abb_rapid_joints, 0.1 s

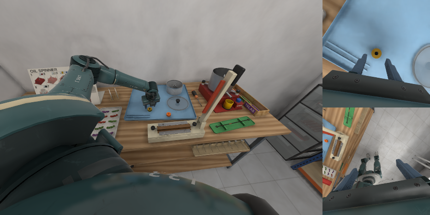R joints 157 34 -121 89 -38 105 -134, 369 -193 1387, 0 0 -100, 0 -100 0, 110. L joints 92 62 -124 88 -113 59 98, 485 478 905, 18 33 -93, 87 -49 -1, 53. Torso joints 487. Base. Head 39 43. Camera 93 52 1420, 57 47 -68, 63 -77 0
T_ROB_R: MoveAbsJ [157.2,34.4,-121.2,89.1,-38.5,104.9,-133.9], vmax, fine, tool0;
T_ROB_R: g_MoveTo 110.0;
T_ROB_L: MoveAbsJ [91.9,62.5,-123.7,87.7,-113.4,59.2,98.2], vmax, fine, tool0;
T_ROB_L: g_MoveTo 52.5;
Set_torso [486.8];
Set_base [0.0,0.0,0.0];
Set_head [39.4,42.8];

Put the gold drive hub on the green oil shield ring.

T_ROB_R: MoveAbsJ [157.2,34.5,-121.2,89.1,-38.5,104.9,-133.9], vmax, fine, tool0;
T_ROB_L: MoveAbsJ [88.3,60.5,-123.5,83.2,-113.2,55.6,97.5], vmax, fine, tool0;
Set_base [0.3,0.0,0.0];
